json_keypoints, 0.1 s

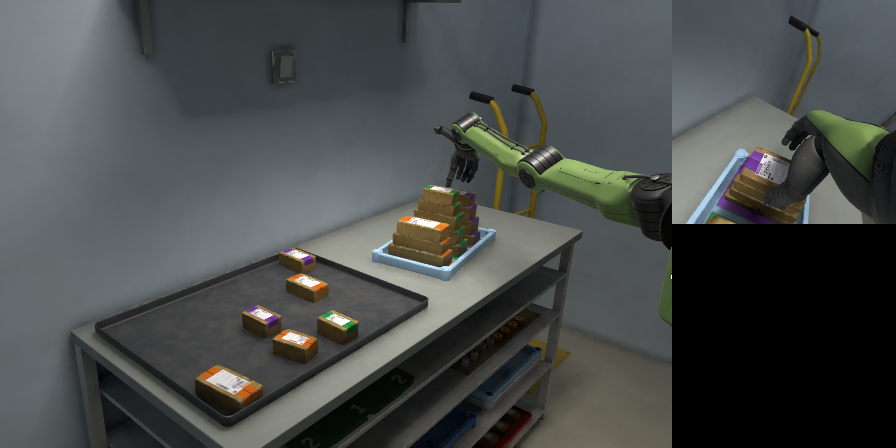R 229 -888 957, 19 -19 -96, -66 -75 2, 71, tips 15 3 124, 21 89 125, 4 89 125, -13 90 122. Base. Camera 814 794 1438, -12 -93 -34, -99 12 2
{"arm": {"points": [206.6, -865.8, 1072.7, 259.1, -854.4, 956.2, 199.2, -922.6, 957.9], "thumb": [15.2, 3.4, 124.4], "index": [21.0, 89.2, 125.5], "middle": [4.3, 89.1, 125.4], "ring": [-13.3, 89.5, 121.6]}, "base": [0.0, 0.0, 0.000]}

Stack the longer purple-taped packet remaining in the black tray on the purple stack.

{"arm": {"points": [221.4, -839.7, 1095.1, 274.5, -829.4, 978.7, 207.6, -891.2, 978.4], "thumb": [14.7, 4.1, 124.4], "index": [20.9, 89.7, 125.4], "middle": [4.3, 89.6, 125.4], "ring": [-12.3, 90.5, 121.6]}}
